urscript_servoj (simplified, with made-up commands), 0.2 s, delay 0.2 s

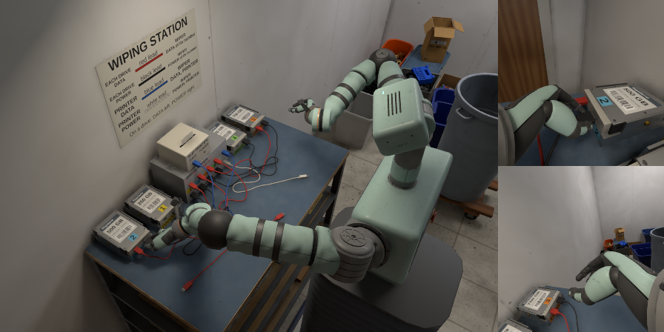R joints 97 76 -99 136 87 -136 -114, 480 -309 232, 86 -3 -51, -4 -100 0, 7, tips 13 25 104, 13 54 105, 5 36 62. L joints 94 45 -125 81 -157 79 -7, 638 329 46, 75 2 -66, 5 -100 3, 7, tips 12 -26 104, 13 -54 105, 6 -37 53. Torso joints 288. Base. Camera -26 766 1132, 38 -59 -71, -84 -54 0
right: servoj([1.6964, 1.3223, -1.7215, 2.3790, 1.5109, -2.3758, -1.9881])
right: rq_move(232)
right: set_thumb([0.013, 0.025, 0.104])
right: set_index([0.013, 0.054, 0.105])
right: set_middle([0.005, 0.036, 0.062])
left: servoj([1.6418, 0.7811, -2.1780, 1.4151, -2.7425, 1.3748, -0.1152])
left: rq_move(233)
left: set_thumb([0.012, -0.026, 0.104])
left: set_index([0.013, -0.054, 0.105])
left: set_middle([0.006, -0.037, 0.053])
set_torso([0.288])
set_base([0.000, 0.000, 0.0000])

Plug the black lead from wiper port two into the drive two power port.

right: servoj([1.6943, 1.3190, -1.7201, 2.3721, 1.5072, -2.3708, -1.9945])
right: rq_move(231)
right: set_thumb([0.012, 0.025, 0.104])
right: set_middle([0.005, 0.036, 0.063])
left: servoj([1.6162, 0.7755, -2.1180, 1.3474, -2.6671, 1.3524, -0.1164])
left: rq_move(255)
left: set_thumb([0.020, -0.064, 0.082])
left: set_index([0.021, -0.018, 0.084])
